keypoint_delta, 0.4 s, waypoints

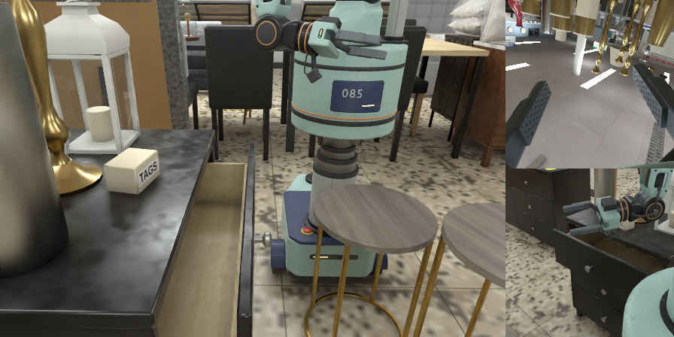R 245 81 737, 85 7 -52, 46 39 80, 80. Camera 1023, 0 42 91, 100 -1 0

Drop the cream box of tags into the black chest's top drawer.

R484499494508507505497516507
